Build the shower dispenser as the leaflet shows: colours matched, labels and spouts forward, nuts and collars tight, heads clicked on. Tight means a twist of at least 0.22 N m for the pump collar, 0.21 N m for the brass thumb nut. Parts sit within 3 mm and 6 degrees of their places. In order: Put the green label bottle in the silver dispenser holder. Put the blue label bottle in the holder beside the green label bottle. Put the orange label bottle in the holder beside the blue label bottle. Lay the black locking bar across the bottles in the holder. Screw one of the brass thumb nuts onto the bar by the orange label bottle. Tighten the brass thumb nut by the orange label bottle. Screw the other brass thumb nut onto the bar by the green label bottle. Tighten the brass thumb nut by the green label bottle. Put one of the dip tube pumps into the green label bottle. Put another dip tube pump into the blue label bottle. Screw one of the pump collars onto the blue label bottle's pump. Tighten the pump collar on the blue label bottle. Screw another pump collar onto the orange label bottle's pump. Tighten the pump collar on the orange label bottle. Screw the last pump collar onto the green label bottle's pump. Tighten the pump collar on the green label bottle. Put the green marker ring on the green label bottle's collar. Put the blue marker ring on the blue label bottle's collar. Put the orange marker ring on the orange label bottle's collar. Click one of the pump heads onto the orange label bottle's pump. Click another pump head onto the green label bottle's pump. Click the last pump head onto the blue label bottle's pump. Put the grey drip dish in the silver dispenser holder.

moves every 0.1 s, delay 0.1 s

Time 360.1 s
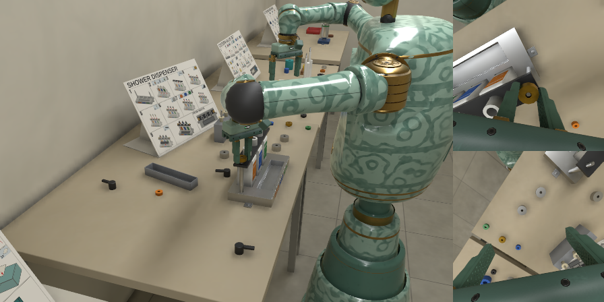C527 R554621633500600500417499444110e618566668 L511651526500600500411500454028e512579456

L501500500500553500500
L501500500500553500500
L501500500500553500500
L501500500500553500500
L501500500500553500500
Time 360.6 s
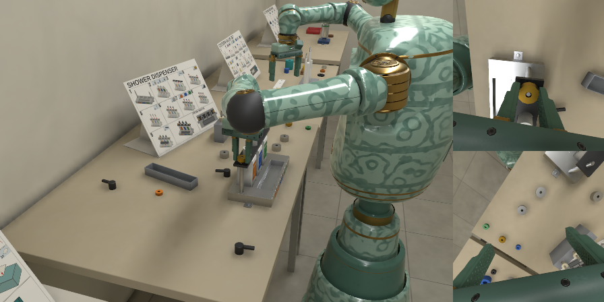C527 R554621633500600500417499444110e618566668 L511651526500600500413500550027e512584455

L501500500500553500500
L501500500500553500500
L501500500500553500500
L501500500501553500500
L501500500501553500500
